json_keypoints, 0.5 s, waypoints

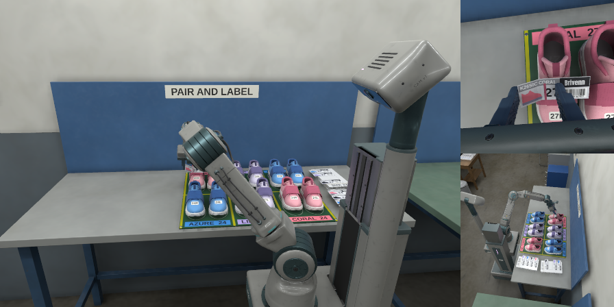R 363 -546 94, 7 -50 -86, -100 -2 -6, 48. Base. Camera 304 646 585, -9 -94 -34, -100 9 1
{"arm": {"points": [355.0, -486.3, 197.5, 396.8, -545.8, 96.1, 328.9, -547.1, 91.7]}, "base": [0.0, 0.0, 0.000]}

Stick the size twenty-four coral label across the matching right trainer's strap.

{"arm": {"points": [358.6, -485.8, 197.5, 409.3, -545.4, 96.8, 323.5, -546.9, 91.3]}}
